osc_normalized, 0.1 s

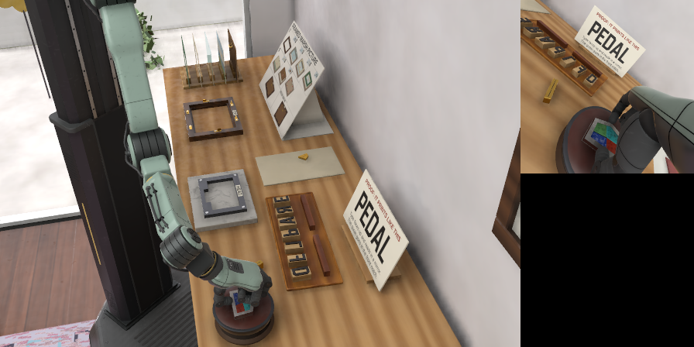R 595 -151 911, 0 -1 -100, 60 80 0, 30, tips 22 22 131, 23 89 132, 8 54 77, -13 51 69. Base. Camera 1246 -785 1979, -54 59 -60, 76 65 -4

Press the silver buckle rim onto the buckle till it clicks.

[-0.004, 0.003, -0.013, 0.000, 0.000, 0.000, 0.74, 0.000, 0.000, 0.000, 0.000, 0.000, 0.000, 0.000, 0.000, 0.000, 0.000, 0.000, 0.000, 0.000, 0.000, 0.000]
